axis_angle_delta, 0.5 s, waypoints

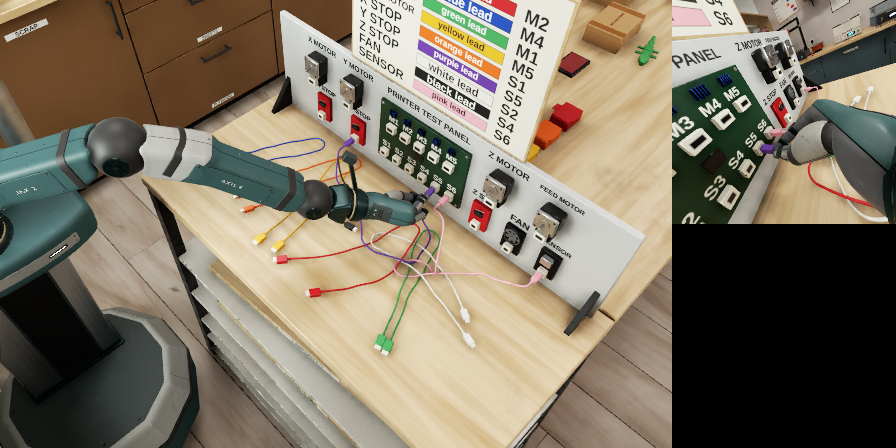R 554 708 74, -3 92 -39, 100 4 0, 0, tips 12 43 124, 17 50 125, 7 44 69. Base. Camera 1023 34 1009, -45 42 -78, 69 73 -1

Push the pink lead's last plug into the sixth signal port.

position: -0.3 1.0 0.0; rotation: -0.01 -0.02 1.00 0.5; thumb: 0.6 2.6 -1.2; index: 0.4 -2.7 -1.4; middle: 0.0 0.0 -0.5
base: 0.0 0.0 0.0
